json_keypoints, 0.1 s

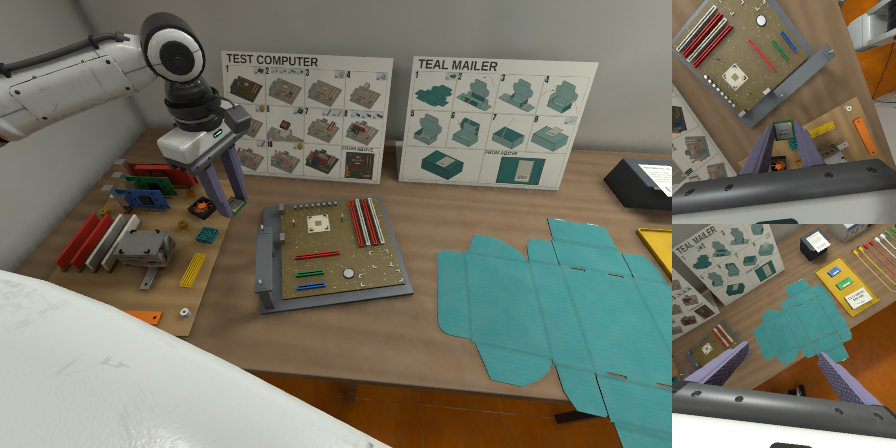R 369 -219 389, 42 3 -91, -34 -92 -19, 128. L 408 358 146, 0 0 -100, -100 2 0, 37. Base. Camera 141 31 531, 59 26 -77, 40 -92 0
{"right": {"points": [318.2, -222.0, 498.2, 394.3, -150.7, 403.2, 343.8, -287.1, 375.8]}, "left": {"points": [408.7, 357.8, 265.9, 379.9, 358.7, 146.1, 436.5, 357.6, 145.8]}, "base": [0.0, 0.0, 0.000]}

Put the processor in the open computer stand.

{"right": {"points": [318.3, -222.1, 498.0, 394.3, -150.7, 403.1, 343.8, -287.1, 375.6]}, "left": {"points": [442.5, 320.2, 262.9, 417.2, 328.6, 142.9, 467.6, 310.7, 143.0]}}
